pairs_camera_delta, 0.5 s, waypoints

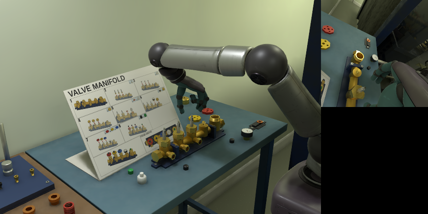R 105 5 1210, 2 92 39, 93 -16 32, 49, tips 15 14 124, 24 79 125, 7 79 125, -10 39 63, -21 39 58. Base. Camera 632, -1 -92 -38

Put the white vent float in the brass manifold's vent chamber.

position x=-84 y=+37 z=-107 rotation rx=+2.2 ry=-32.9 rz=-14.9 grip=-1 thumb thumb_x=+0 thumb_y=+0 thumb_z=+0 index index_x=+0 index_y=+0 index_z=+0 middle middle_x=+0 middle_y=+0 middle_z=+0 ring ring_x=+0 ring_y=+1 ring_z=+3 little little_x=+0 little_y=+0 little_z=+1 | base forward=+0 left=+0 turn_left=+0.0
